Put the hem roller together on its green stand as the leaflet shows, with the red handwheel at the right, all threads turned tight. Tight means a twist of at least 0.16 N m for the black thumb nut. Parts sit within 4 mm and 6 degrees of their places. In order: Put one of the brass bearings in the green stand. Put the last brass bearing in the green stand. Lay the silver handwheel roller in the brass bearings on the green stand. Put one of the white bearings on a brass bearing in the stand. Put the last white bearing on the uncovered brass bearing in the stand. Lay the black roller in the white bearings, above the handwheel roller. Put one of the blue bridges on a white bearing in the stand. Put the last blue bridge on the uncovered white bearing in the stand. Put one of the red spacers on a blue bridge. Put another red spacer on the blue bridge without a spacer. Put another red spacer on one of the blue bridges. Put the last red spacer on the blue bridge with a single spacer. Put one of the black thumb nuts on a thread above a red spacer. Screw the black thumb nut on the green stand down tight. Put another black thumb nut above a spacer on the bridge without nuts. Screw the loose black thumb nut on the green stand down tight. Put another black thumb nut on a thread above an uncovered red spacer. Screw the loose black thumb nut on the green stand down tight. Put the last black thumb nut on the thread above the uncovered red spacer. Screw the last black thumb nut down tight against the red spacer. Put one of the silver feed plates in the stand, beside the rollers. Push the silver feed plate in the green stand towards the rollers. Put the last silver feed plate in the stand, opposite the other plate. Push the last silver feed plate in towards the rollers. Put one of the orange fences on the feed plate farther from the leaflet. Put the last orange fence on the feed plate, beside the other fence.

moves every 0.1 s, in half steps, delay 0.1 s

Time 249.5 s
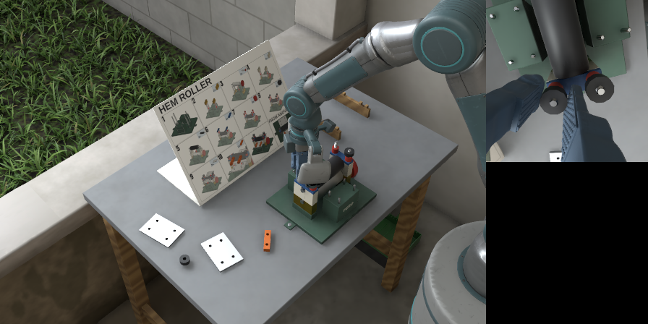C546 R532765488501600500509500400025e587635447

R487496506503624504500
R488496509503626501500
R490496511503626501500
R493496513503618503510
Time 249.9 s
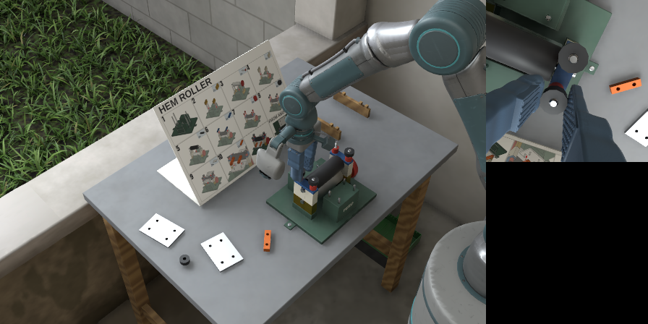C546 R530765489500600499428500430025e586636448

R495496509503576502500
R497496503502522501500
R500496492502456500500
R503494486502406500500
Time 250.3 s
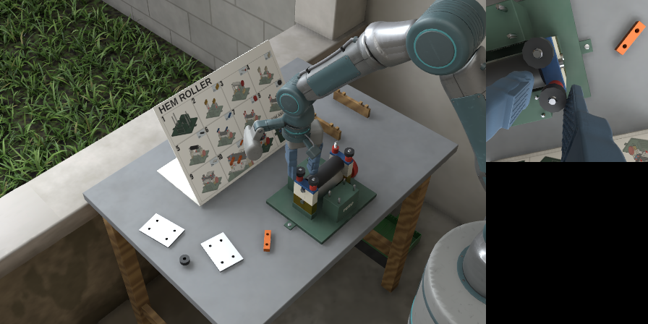C546 R528765490500600500403500477035e586637449

R510488484500382500500
R513484487500376500500
R517484491500376500500
R520486494500376500500
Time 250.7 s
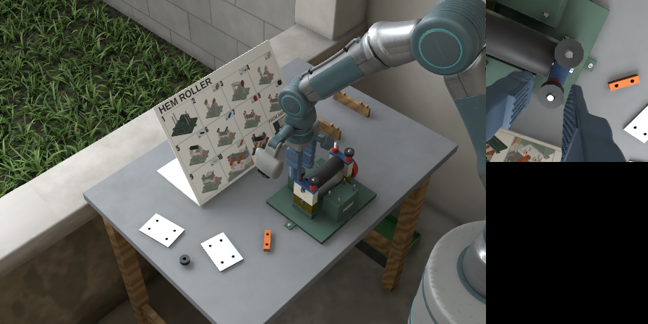C546 R529763488499600501445500416035e587635446

R519490499499376498500
R518494502500376498500
R518498506500378498500
R518498508500378500500
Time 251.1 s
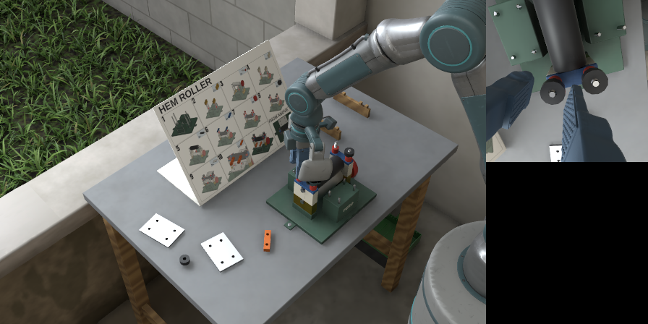C546 R533761487499600500532500405035e590633445

R514498511500378500500
R512498514501376499500
R506502516502376499500
R504506516502376499500
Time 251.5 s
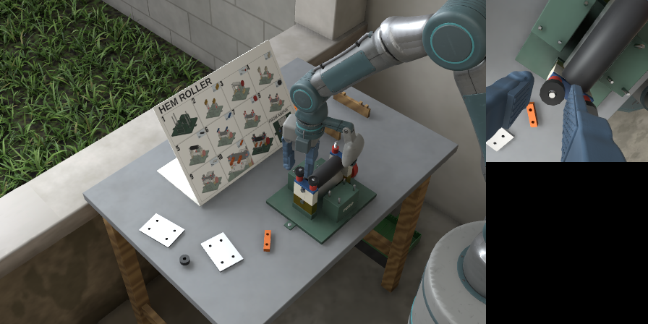C546 R535762490499600500594501465035e591633446

R500512516500378500500
R497514514500386500465
R494510506500426500500
R495502497502480501500
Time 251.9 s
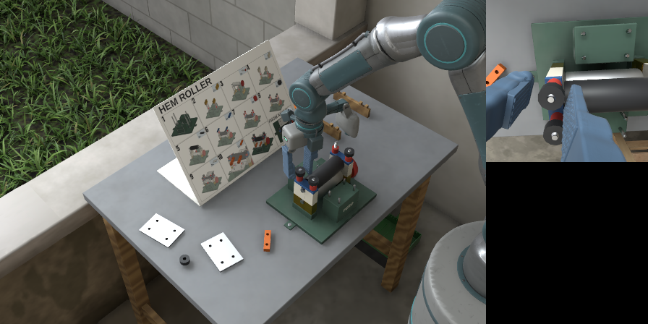C546 R535764493500600500587501549035e589635449

R500498490502546501500
R504496488500594500500
R503496486500620500500
R500496485500626500500
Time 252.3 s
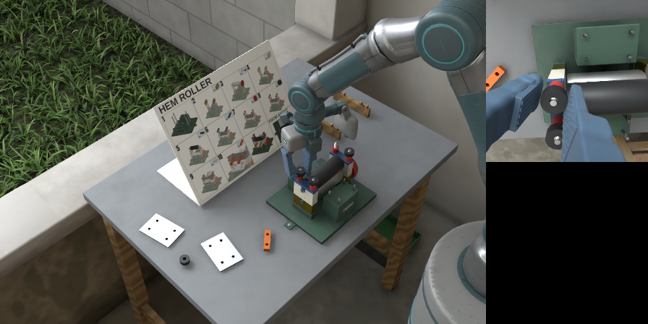C546 R535765492500600500595500530025e589635449

R497496486500626502500
R494498487500624502500
R491498488499624503500
R489498491499624503500
